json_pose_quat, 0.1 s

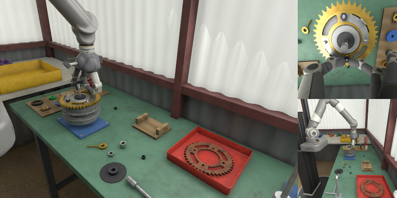R 487 178 883, 0 0 -100, -2 100 0, 6, tips 0 -17 158, 30 114 165, 0 13 160, -30 117 163. Base. Camera 140 -581 1243, 61 66 -44, 75 -66 5
{"arm": {"position": [0.487, 0.178, 0.883], "rotation": [0.000, -0.010, 1.000, 0.002], "gripper": 0.006, "thumb": [0.000, -0.017, 0.158], "index": [0.030, 0.114, 0.165], "middle": [0.000, 0.013, 0.160], "ring": [-0.030, 0.117, 0.163]}, "base": [0.000, 0.000, 0.000]}

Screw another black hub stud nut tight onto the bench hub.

{"arm": {"position": [0.487, 0.178, 0.882], "rotation": [0.000, 0.222, 0.975, 0.001], "gripper": 0.000, "thumb": [0.000, -0.011, 0.155], "index": [0.030, 0.108, 0.170], "middle": [0.000, 0.004, 0.156], "ring": [-0.030, 0.109, 0.168]}}
